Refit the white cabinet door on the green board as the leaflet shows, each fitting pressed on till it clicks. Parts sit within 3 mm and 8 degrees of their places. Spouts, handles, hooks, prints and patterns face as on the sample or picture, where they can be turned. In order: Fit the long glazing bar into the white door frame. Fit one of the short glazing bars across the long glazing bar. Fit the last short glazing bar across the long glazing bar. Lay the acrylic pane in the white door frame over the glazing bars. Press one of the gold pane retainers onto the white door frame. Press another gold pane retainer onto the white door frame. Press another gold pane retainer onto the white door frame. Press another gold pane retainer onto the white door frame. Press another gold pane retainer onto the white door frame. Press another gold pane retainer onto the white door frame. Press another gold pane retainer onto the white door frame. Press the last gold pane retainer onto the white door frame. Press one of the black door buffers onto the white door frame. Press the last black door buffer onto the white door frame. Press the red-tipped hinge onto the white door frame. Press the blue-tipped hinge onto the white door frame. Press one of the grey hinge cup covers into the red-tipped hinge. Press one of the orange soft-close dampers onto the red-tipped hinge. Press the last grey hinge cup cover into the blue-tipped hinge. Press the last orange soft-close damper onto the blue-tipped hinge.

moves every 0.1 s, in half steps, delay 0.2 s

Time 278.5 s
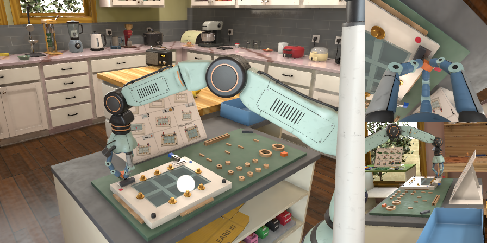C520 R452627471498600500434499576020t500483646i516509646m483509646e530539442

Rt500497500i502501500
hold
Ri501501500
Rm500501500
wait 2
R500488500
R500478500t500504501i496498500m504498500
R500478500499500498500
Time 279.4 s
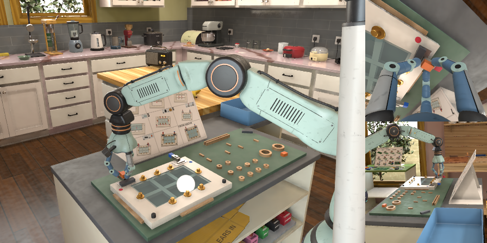C520 R452627471498600500434499576027t500479646i519511646m481511646e531538442

R498486501499500496500t500504500i496498500m504497500
Rt500505500i496498500m504497500
Rt500505500i496498500m504497500
Rt500505500i496498500m504498500
R501500502t500505500i496497500m505498500
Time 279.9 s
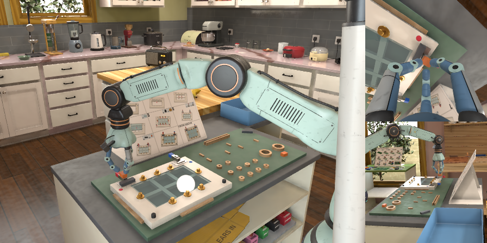C520 R452623471500600500434500575016t500485647i514508647m486508647e530539442

R499502502t500505500i496497500m505498500
R498504501t500505500i496497500m505497500
R500506500t500505500i495497500m505497500
R500508500t500504500i495498500m504497500
R501514502t500502499i498499499m502498499
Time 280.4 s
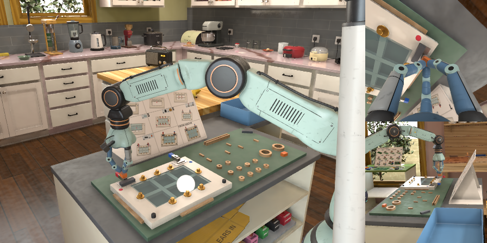C520 R451623471500600500434500575002t500492647i509505647m493505647e530539442

R500520500t500506497i494497496m507496496
R500528500t500508496i492495495m509495495
R500534500t500512494i487493492m514492492
R498534501t500513494i485491491m515490491
R498532501t500512494
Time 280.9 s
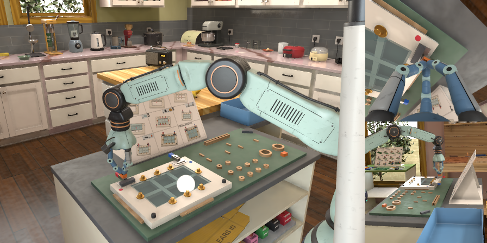C520 R452625471499600500434499576000t500494647i507504646m495504646e530540442

R498518501t500507496i490494494m510493494
R498504501t500498499i499499498m500499498
R498484501t500492500i505503500m493503500
R500466500t500492500i506504500m493503500
R502468499
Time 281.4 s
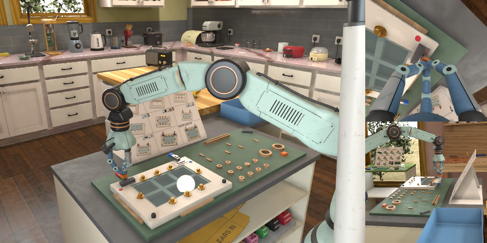C520 R451625471500600500434500575000t500492646i507504646m494504646e530540442

hold
hold
hold
R500494500
R500486500
